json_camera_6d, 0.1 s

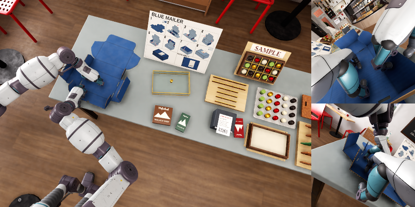R -454 -36 1177, 3 15 99, 28 -95 13, 25, tips 25 26 133, 25 90 135, 9 54 93. L -385 -135 1217, 0 30 96, -93 -36 11, 25, tips 24 -27 133, 25 -90 135, 9 -55 93. Base. Camera 1936, 2 -29 -96
{"right": {"position": [-0.454, -0.036, 1.177], "rotation": [-0.959, -0.276, 0.066, 0.282, -0.950, 0.134], "gripper": 0.025, "thumb": [0.025, 0.026, 0.133], "index": [0.025, 0.090, 0.135], "middle": [0.009, 0.054, 0.093]}, "left": {"position": [-0.385, -0.135, 1.217], "rotation": [-0.376, 0.885, -0.275, -0.927, -0.360, 0.108], "gripper": 0.025, "thumb": [0.024, -0.027, 0.133], "index": [0.025, -0.090, 0.135], "middle": [0.009, -0.055, 0.093]}, "base": [0.000, 0.000, 0.000]}

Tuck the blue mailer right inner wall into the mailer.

{"right": {"position": [-0.446, -0.055, 1.185], "rotation": [-0.960, -0.274, 0.063, 0.280, -0.951, 0.132], "gripper": 0.025, "thumb": [0.025, 0.026, 0.133], "index": [0.024, 0.090, 0.135], "middle": [0.009, 0.054, 0.093]}, "left": {"position": [-0.386, -0.130, 1.232], "rotation": [-0.374, 0.885, -0.278, -0.927, -0.366, 0.083], "gripper": 0.033, "thumb": [0.023, -0.026, 0.133], "index": [0.022, -0.103, 0.141], "middle": [0.009, -0.055, 0.093]}, "base": [0.000, 0.000, 0.000]}
